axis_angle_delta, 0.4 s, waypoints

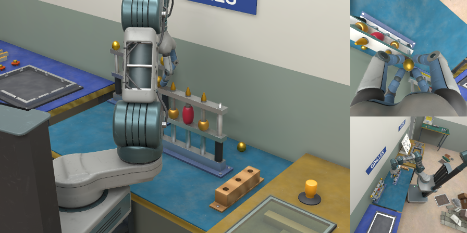R 555 31 1039, 0 0 -100, 50 87 0, 34, tips 0 -27 157, 27 0 157, 0 27 157, -27 0 157. Base. Camera -829 -721 1709, 80 40 -45, 45 -90 -1

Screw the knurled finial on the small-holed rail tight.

position: 0.0 0.0 0.0; rotation: -0.01 0.00 1.00 52.0; gripper: 3.5; thumb: 0.0 0.0 0.0; index: 0.0 0.0 0.0; middle: 0.0 0.0 0.0; ring: 0.1 0.0 0.0
base: 0.0 0.0 0.0
